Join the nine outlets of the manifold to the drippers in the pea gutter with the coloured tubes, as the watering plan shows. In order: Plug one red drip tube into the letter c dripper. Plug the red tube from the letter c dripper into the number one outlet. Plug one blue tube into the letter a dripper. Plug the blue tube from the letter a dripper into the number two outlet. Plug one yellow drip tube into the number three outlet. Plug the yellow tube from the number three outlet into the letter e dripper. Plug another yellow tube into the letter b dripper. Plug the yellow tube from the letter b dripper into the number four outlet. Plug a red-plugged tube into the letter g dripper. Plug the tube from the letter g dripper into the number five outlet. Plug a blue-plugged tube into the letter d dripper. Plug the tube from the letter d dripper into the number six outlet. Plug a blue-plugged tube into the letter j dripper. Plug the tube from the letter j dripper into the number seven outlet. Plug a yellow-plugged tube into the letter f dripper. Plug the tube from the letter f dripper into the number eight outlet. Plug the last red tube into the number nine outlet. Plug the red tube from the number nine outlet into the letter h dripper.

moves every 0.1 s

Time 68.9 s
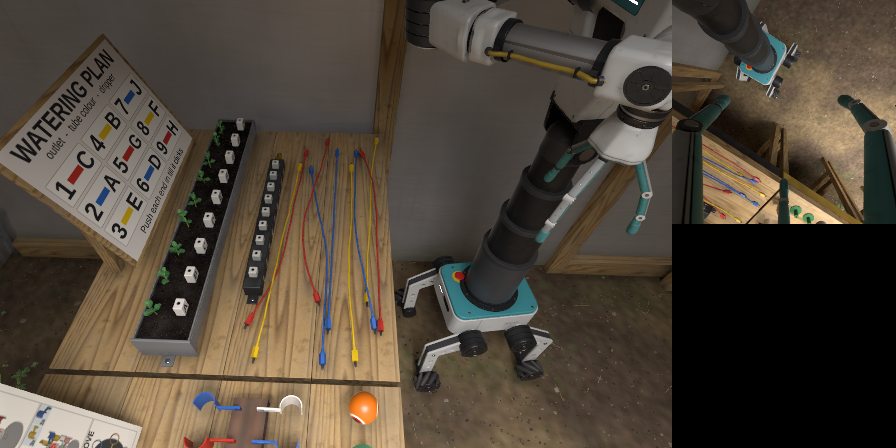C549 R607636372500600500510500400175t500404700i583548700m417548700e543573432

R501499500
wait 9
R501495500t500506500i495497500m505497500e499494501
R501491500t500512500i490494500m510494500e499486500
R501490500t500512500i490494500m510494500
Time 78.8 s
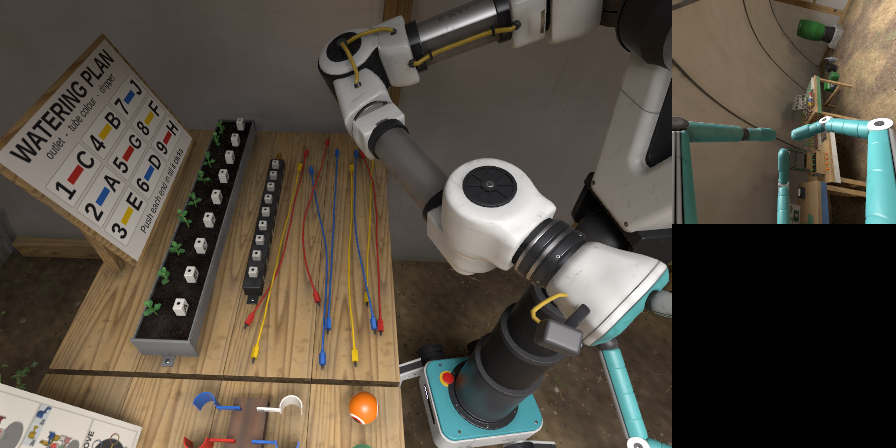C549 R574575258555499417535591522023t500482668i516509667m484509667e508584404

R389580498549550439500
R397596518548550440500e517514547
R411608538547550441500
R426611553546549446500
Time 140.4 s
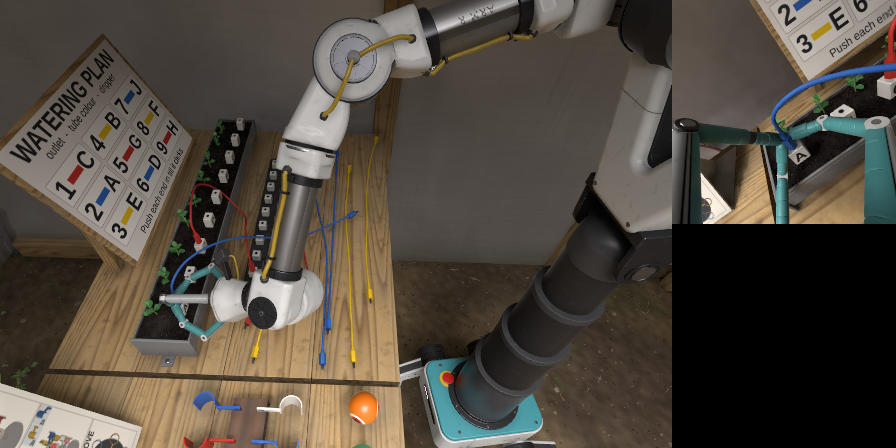C549 R416674347409538516541582540006t500492665i515504666m496500664e504568376

hold
hold
hold
R502503500
R502498500t500507496i488498495m505501499
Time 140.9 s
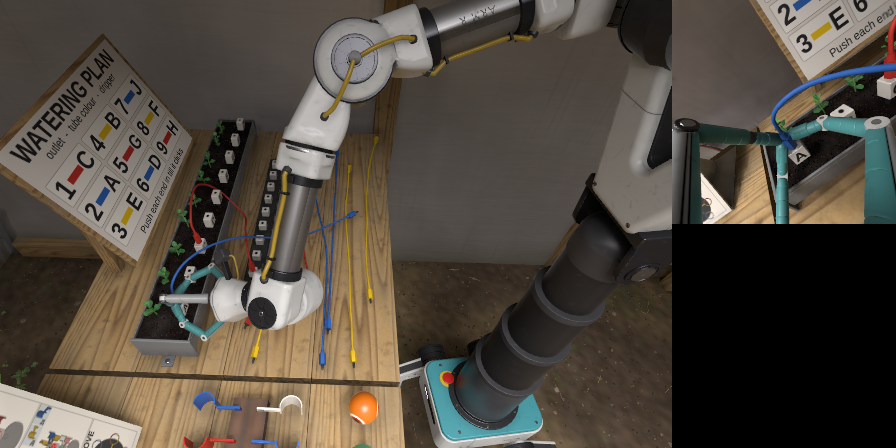C549 R416674347409538516542582540006t500492665i515505666m496500664e504568375

R502497500t500502499i495499499m502500500
R502496500t500499500i500499500m499500500
R502495500t500498500i501500500
R501494500t500498500m499501500
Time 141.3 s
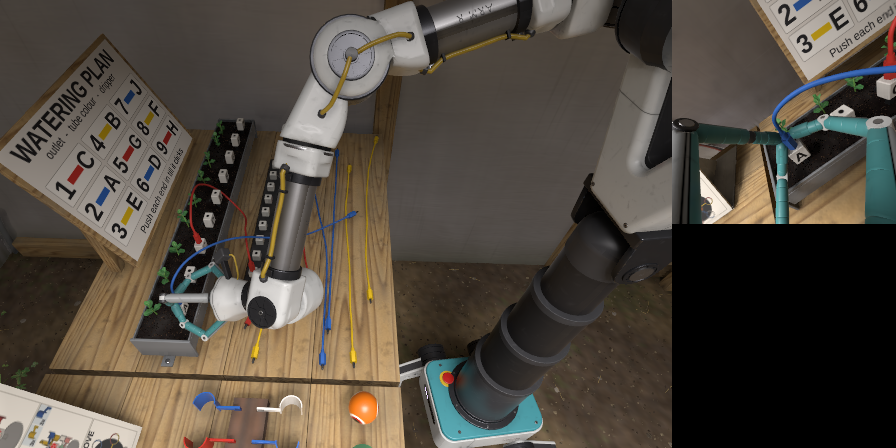C549 R416673347409539516542582540009t500491666i517505667m494501665e504567376

R501494500t500498499i501501499m498501499
Rt500494500i504503500m494505500
Rt500491501i506506501m488509502
Ri503505501m491508502
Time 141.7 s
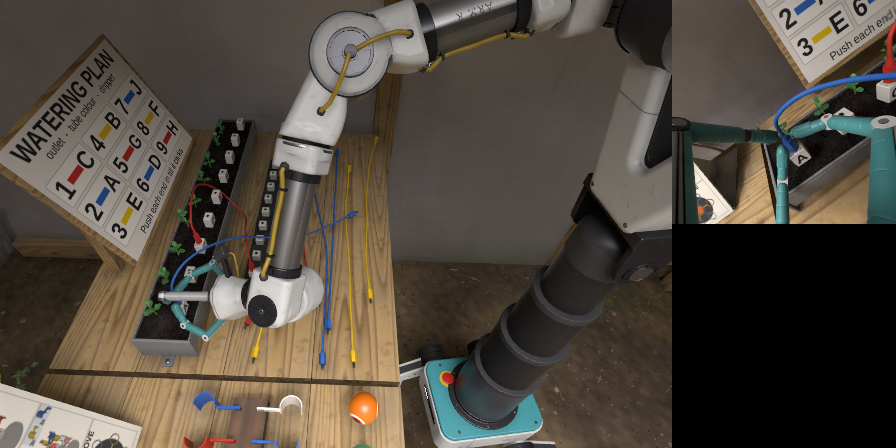C549 R416672348409538516541582540022t500484666i521509666m488506665e503566376

Ri500503501m495504502
Rt500499501i497500501
Ri496499500
R503498499m500501501
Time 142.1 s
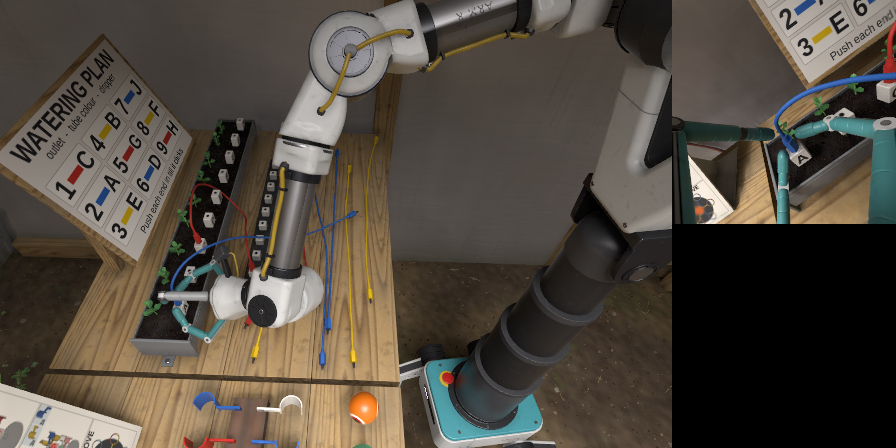C549 R416672348409538516541582540028t500480667i519511668m483509667e503566376

R506497498i498499500
R511495498
R515491497
R517485497
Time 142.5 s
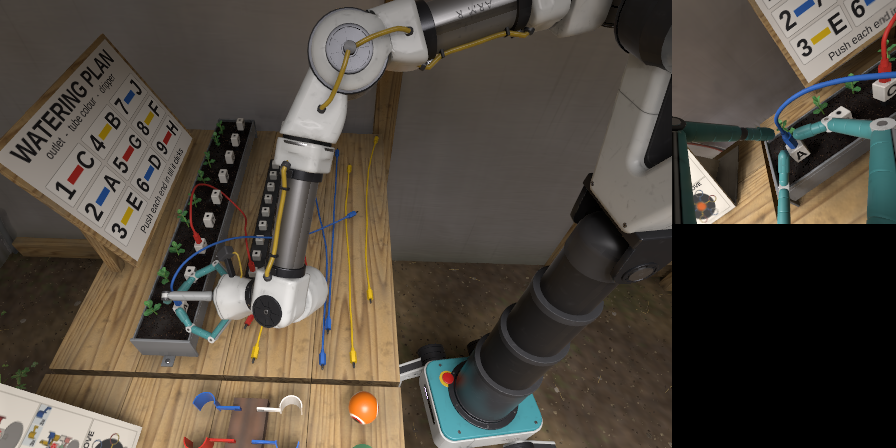C549 R418671347409538516541582540027t500480668i517510667m483510668e503565376

R516478496
R513468497e495472504
R509458497t500502500i498499500m502499500e495461504
R508446498t500503498i497498498m503498498
